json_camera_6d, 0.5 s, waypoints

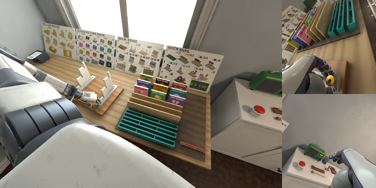R 594 190 324, 32 18 93, 50 -86 0, 96, tips 15 -12 123, 21 106 124, 4 106 125, -13 107 122, -28 104 102. L -325 86 814, 0 61 79, -98 16 -12, 21, tips 16 -29 124, 24 -64 125, 6 -65 124, -10 -41 63, -21 -40 57. Base. Head 37 52. Camera 750, 0 -61 -79
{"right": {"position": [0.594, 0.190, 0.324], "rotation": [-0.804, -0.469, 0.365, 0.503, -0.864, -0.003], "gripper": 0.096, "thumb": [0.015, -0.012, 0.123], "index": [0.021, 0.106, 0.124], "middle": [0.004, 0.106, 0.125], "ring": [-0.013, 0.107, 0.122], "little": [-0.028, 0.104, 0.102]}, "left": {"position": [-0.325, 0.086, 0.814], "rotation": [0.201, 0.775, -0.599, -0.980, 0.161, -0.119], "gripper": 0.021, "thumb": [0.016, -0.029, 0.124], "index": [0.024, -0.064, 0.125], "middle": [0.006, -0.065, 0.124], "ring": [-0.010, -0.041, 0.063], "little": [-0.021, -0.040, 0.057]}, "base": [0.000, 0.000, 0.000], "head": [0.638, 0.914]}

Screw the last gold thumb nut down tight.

{"right": {"position": [0.594, 0.190, 0.325], "rotation": [-0.804, -0.467, 0.367, 0.502, -0.865, -0.001], "gripper": 0.096, "thumb": [0.015, -0.012, 0.123], "index": [0.021, 0.106, 0.124], "middle": [0.004, 0.106, 0.125], "ring": [-0.013, 0.107, 0.122], "little": [-0.028, 0.104, 0.102]}, "left": {"position": [-0.324, 0.086, 0.815], "rotation": [-0.634, 0.615, -0.469, -0.774, -0.498, 0.392], "gripper": 0.005, "thumb": [0.016, -0.045, 0.120], "index": [0.022, -0.059, 0.123], "middle": [0.006, -0.059, 0.123], "ring": [-0.010, -0.041, 0.059], "little": [-0.021, -0.040, 0.053]}, "base": [0.000, 0.000, 0.000], "head": [0.637, 0.914]}
